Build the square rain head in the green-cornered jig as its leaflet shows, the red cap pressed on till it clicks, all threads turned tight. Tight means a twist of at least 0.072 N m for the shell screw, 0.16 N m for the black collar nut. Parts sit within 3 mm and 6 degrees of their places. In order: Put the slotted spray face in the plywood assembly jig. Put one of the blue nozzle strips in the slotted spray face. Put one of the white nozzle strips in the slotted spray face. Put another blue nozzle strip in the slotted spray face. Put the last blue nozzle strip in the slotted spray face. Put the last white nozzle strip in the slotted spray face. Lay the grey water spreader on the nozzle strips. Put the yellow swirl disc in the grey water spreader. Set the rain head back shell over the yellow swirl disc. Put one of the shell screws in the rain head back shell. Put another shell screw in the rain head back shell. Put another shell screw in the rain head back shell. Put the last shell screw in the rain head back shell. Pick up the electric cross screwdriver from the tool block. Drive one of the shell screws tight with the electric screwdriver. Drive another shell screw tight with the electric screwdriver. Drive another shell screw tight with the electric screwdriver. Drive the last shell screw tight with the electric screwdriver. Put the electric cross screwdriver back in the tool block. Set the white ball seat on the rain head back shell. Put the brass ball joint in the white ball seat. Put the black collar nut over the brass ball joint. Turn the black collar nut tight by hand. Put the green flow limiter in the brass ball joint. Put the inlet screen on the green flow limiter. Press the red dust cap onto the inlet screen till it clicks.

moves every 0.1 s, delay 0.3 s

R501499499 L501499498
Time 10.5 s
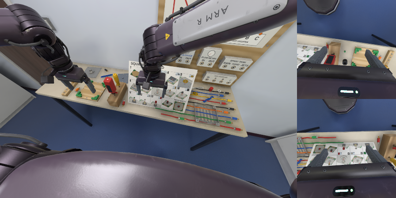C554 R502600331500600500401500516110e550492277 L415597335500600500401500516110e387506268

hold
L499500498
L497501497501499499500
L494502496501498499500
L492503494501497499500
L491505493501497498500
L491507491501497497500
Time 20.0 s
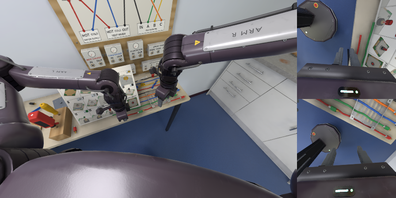C554 R519608326500600500577500564061e576507287 L463636315500600500465500594019e395544302

R501500499500552500500e502507504 L501498499500501501500
R501500499500551500500 L503493502500508501500e505488504
R501499498501551500500 L506487505500515500500e507484504
R501499498500552500500 L511487510500519500500e510491507
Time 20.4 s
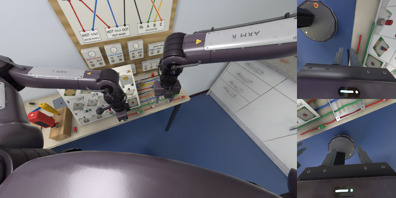C554 R519608326500600500600500491061e579512289 L463636315500600500465500594019e395544303

R501500498500551500500e501509505 L515490515500519500500
R501500500500551500500e499502502 L520495521500519500500
R501500499500551500500e497497500 L522498524500519500500
R501499499500552500500 L523501525500519500500
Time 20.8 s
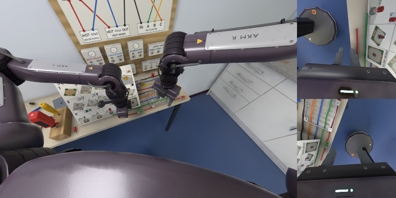C554 R519608326500600500564500423061e581516291 L467631320500600500491500600019e400539306

R500499498500552500500e498500500 L523503525500518500500
R501499498500551500500e498499500 L524505525501518500500
R501499498500551500500e498499500 L523505524501519500500
R500500498500552500500e499500501 L523506525501519500500
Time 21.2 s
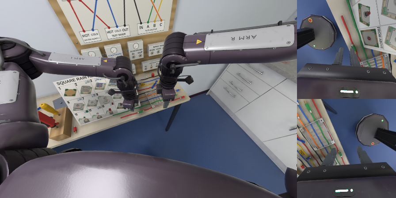C554 R519609326500600500491500400061e580516290 L477632331500600499519501598019e411538312

R502500498500548500500 L523507525500519500500
R510499497500529500500 L523507525500519500500
R517499496500510500500 L522508524501518500500
R513499497 L522508523501518500500
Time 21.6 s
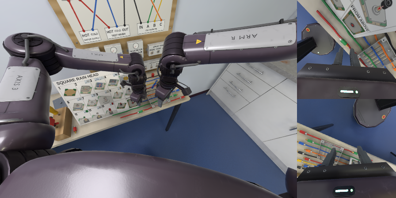C554 R519609326500600500425500434061e581516290 L487635343500600500547500588019e424538317

L521509521501519499500
L516511518501519499500
L512514515500519500500
L507516508500519500500
